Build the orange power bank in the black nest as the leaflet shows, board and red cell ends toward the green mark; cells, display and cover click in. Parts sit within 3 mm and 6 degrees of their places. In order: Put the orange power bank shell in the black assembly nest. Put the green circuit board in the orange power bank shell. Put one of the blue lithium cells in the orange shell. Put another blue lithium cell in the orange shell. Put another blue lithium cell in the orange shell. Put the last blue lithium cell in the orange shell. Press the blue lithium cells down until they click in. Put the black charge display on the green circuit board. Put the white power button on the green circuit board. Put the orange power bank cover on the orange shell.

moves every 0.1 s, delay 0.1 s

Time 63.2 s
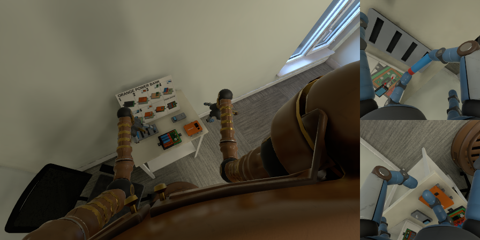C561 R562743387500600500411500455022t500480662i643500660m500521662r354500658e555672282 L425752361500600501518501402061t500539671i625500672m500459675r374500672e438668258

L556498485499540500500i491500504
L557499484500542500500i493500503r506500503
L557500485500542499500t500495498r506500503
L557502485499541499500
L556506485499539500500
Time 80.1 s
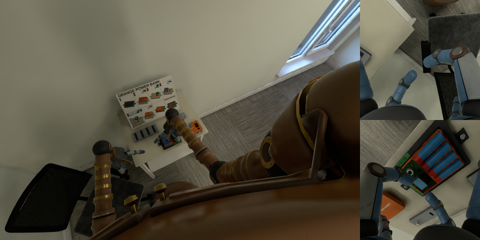C560 R486760365500600500454500589041t500470663i646500658m500531663r357500660e544673280 L405744309500600500545500411026t500523663i646500657m500477663r354500658e430672207

Ri501500499
Rt500503500i503500497m500497500
R501500499t500509500m500491500
R500502499t500512500m500488500r497500497
R500503500t500502499m500497498
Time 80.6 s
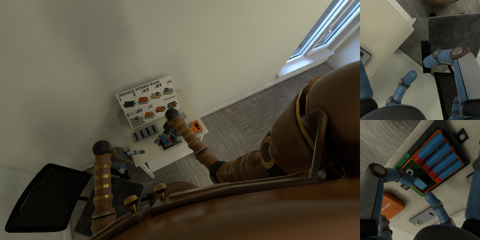C560 R486760365500600500454500589030t500476663i642500661m500525663r357500660e544673280 L405744309500600500545500411026t500523663i646500657m500477663r354500658e430672207

R500504500t500507495i502500499m500488492r500501500
R501506499t500504500i504500496m500496500r497500497
R501507499t500506498i502500498m500492497r498500498
Rt500510494i496500503m500486491r501500501
Rt500499501i502500498m500501501r496500496
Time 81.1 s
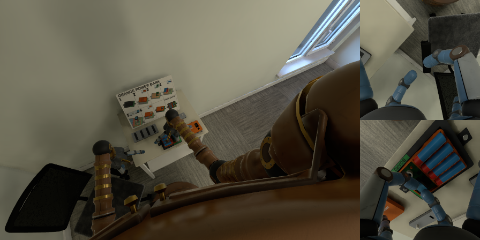C560 R486763365500600500454500589010t500485660i644500659m500514659r358500662e544673281 L405744309500600500545500411026t500523663i646500657m500477663r354500658e430672207

Rt500501501i498500502m500499501r498500498
Rt500495505i504500497m500508507r495500496
Rm500505505r497500497
R501498499t500493504m500507504r495500496
R501488500t500490503m500508502r495500496
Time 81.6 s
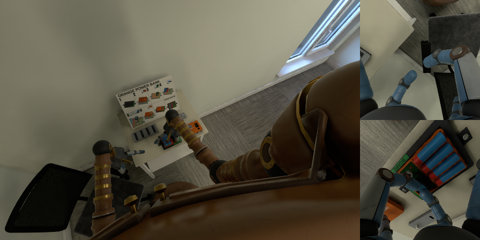C560 R486763365500600500454500589010t500485661i646500658m500514661r359500662e544673281 L405744309500600500545500411026t500523663i646500657m500477663r354500658e430672207

R501477502t500491503m500508502
R505474511t500498500m500504500r497500497
R510478523t500502499m500501500
R515486537m500499500
R518495546e510492545
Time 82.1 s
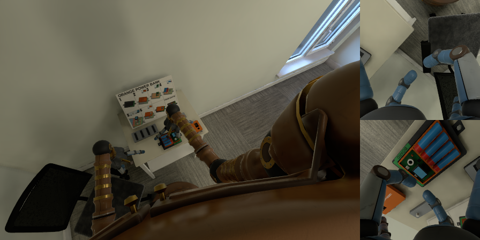C560 R489752373500600501454499589025t500478663i646500658m500522663r354500658e545672288 L405744309500600500545500411026t500523663i646500657m500477663r354500658e430672208

R520501551e511488550
R522506552500501500500
R520509549
R519511545
R514510536
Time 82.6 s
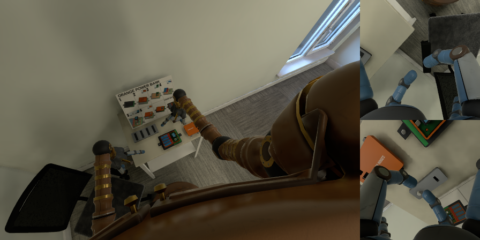C561 R499756401501600499455501589023t500479663i646500658m500521663r354500657e549663314 L405744308500600500545500411026t500523663i646500657m500477663r354500658e430672207

R510508524
R505504511
hold
hold
hold
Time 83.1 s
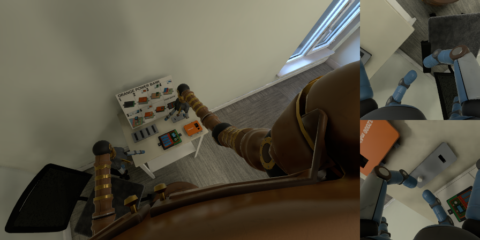C561 R503759410500600500455500589023t500479663i646500658m500521663r354500657e548660320 L405744308500600500545500411026t500523663i646500657m500477663r354500658e430672206

R500510500
R500520500
R500519500
R500514499
R500507498
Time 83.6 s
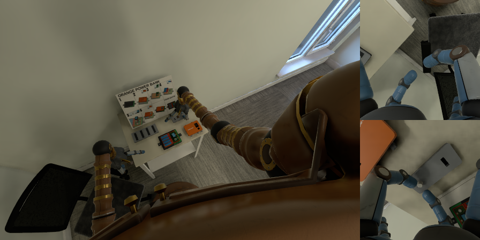C561 R503766411500600500455500589023t500479663i646500658m500521663r354500657e546658323 L405744308500600500545500411026t500523663i646500657m500477663r354500658e430672207

hold
hold
hold
Rt500503500m500497500
Rt500505500m500495500
